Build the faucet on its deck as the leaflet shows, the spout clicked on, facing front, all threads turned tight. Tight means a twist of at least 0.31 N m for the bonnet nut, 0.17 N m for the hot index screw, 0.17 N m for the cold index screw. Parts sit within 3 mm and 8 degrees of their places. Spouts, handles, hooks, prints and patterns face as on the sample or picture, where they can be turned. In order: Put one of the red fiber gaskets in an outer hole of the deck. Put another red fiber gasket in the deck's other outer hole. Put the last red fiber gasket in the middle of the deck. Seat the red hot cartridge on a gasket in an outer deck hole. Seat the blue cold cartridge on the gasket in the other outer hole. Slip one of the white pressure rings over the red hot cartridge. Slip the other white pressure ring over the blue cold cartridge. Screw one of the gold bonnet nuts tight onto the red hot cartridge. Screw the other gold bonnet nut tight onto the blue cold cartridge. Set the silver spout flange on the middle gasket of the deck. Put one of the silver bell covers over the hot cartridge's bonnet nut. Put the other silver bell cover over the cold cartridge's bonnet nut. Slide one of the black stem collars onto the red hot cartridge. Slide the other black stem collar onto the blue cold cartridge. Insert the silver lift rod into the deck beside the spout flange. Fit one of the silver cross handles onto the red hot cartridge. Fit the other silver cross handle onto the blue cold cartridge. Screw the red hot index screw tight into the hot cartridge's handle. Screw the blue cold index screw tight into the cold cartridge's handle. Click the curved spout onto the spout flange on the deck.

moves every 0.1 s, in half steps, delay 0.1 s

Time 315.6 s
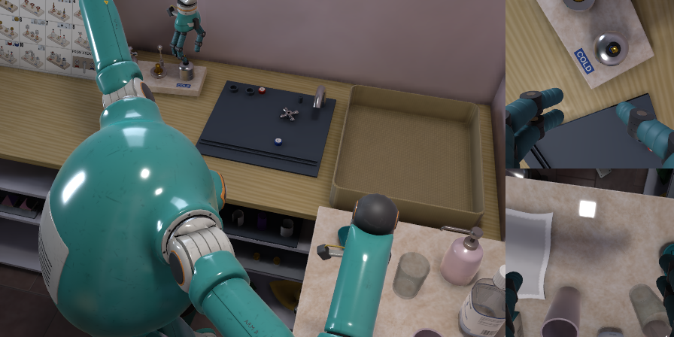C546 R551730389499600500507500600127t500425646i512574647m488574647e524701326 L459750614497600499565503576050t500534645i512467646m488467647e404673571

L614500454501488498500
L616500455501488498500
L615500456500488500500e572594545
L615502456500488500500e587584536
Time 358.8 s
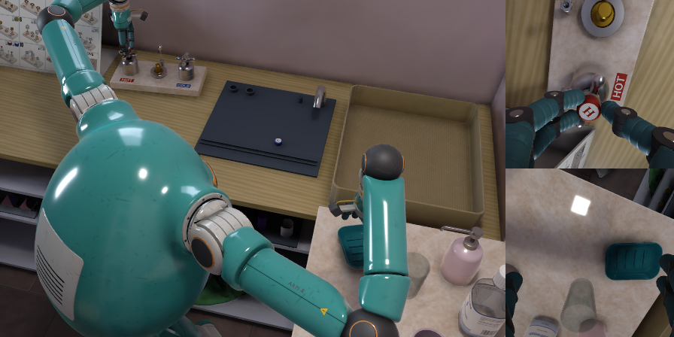C546 R559730418499600500482500598127t500425646i512574647m488574647e549701350 L399760637500600501507501400018t500520645i512486646m488482646e373695567

L499500502498410499500i500496500m500497500
L501502503498392499500i500497500
L501500503500384500500i500496501
L499500502499382502500t500501501i500496501
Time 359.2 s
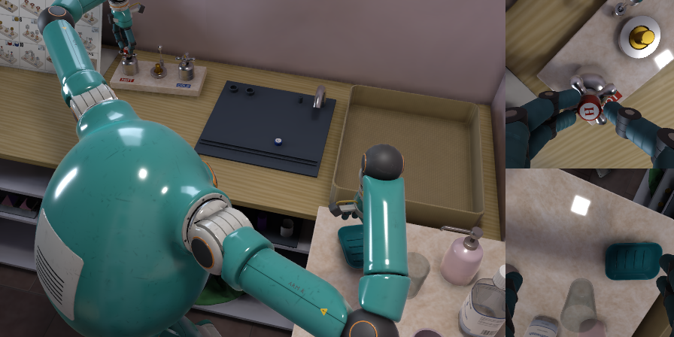C546 R559730418499600500482500598127t500425646i512574647m488574647e549701350 L399760637500600500574500433024t500522645i512482646m488479646e374696567

L498498499499382502500m500499500
L500500500500382500500
L497500501500382500500
L497502501498382499500i500499500
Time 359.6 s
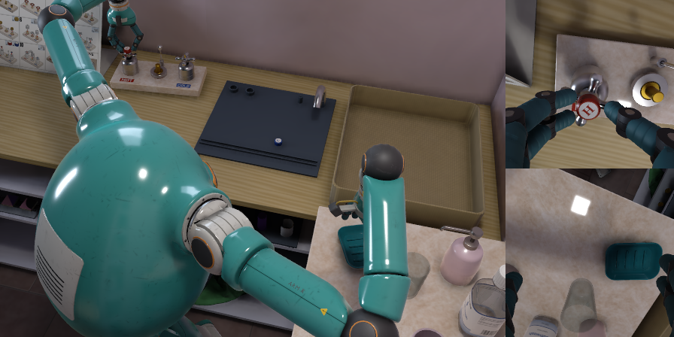C546 R559730418499600500482500598127t500425646i512574647m488574647e549701350 L399760637500600500599500514027t500523646i512479646m488479646e374695567

L499500502498382499500
L498500499499382502500
L498500499499382502500
L498500499500382500500
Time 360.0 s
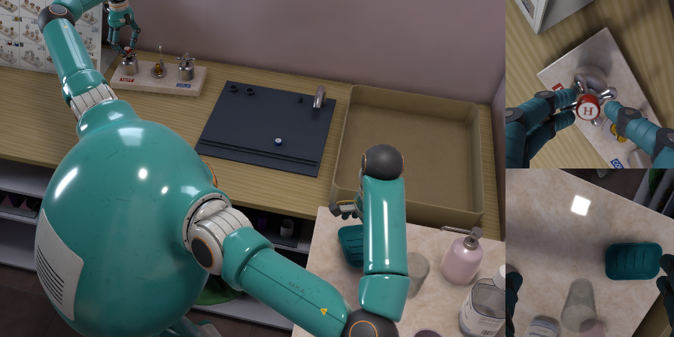C546 R559730418499600500482500598127t500425646i512574647m488574647e549701350 L398760637500600500552500585027t500523646i512479646m488478646e374695567

L498500499500382500500
L497500497497382501500
L499498497497382501500
L501500498500382500500
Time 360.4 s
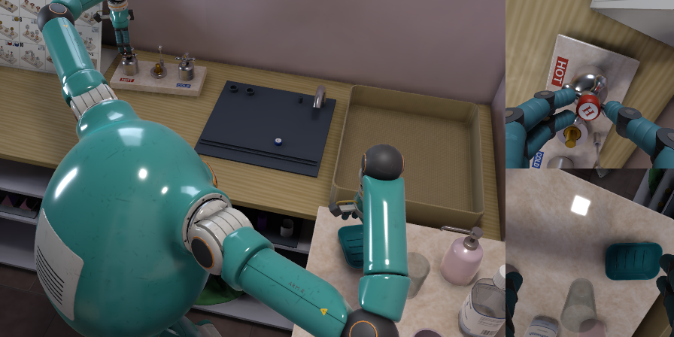C546 R559730418499600500482500598127t500425646i512574647m488574647e549701350 L398760637500600500467500594027t500523646i512479646m488478646e374694567

L501500498500382500500
L501500498499382502500
L501500498497382501500
L501500498498382499500
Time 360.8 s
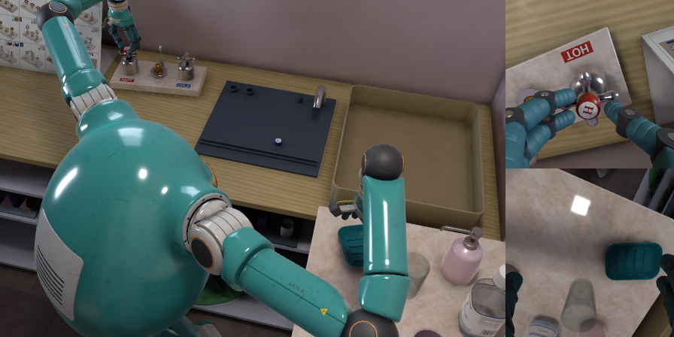C546 R559730418499600500482500598127t500425646i512574647m488574647e549701350 L398760637500600500411500545027t500523646i512479646m488478646e374693567

L501500498500382500500
L503500499499386502500
L502502501499398502500
L502504501500416500500
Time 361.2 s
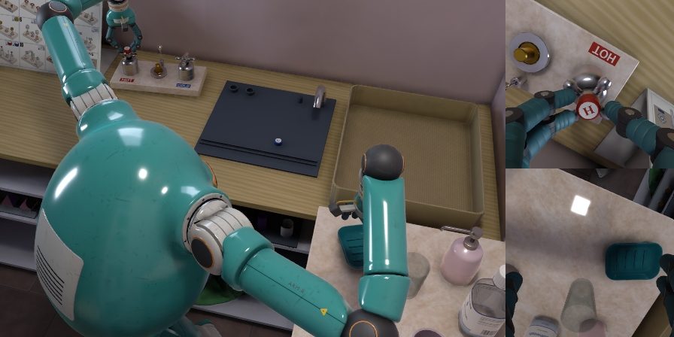C546 R559730418499600500482500598127t500425646i512574647m488574647e549701350 L398760636500600500411500454027t500523646i512479646m488478646e374693567

L502504501500450500500
L500500500500482500500
L500500500
hold
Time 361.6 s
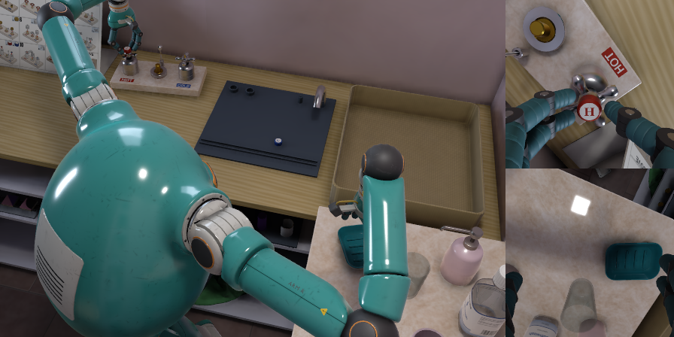C546 R559730418499600500482500598127t500425646i512574647m488574647e549701350 L398760637500600500424500435027t500523646i512479646m488478646e374693567

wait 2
L499500497t500495500i500504500m500504500
Li500505500
Lt500495500m500504500
Lt500495500i500505500m500505500
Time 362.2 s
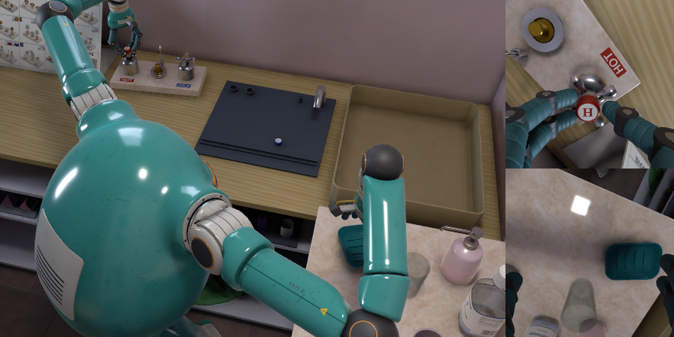C546 R559730418499600500482500598127t500425646i512574647m488574647e549701350 L398760636500600500424500435020t500519646i512482647m488481646e374692566

Lt500499500i500505500m500500501
Li500505500m500499500
Lt500497499i500501500m500502499
Lt500487495i500507497m500510496
Lt500479491i500513494m500516494
Lt500479490i500514493
L499500502500506500500i500514494m500516494
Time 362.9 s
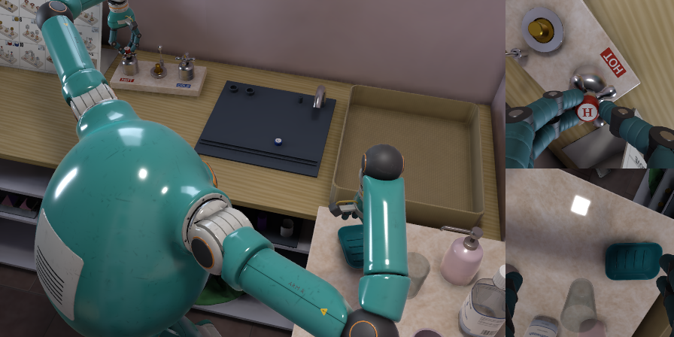C546 R559730418499600500482500598127t500425646i512574647m488574647e549701350 L398760636500600500424500436014t500516645i512486646m488483646e374692566

L499498502500534500500t500480490
L499498502501566498500t500478489i500515494m500518493
L499498502501594498500t500475487i500517493m500520492
L499498502503610499500t500474486i500518492m500522491
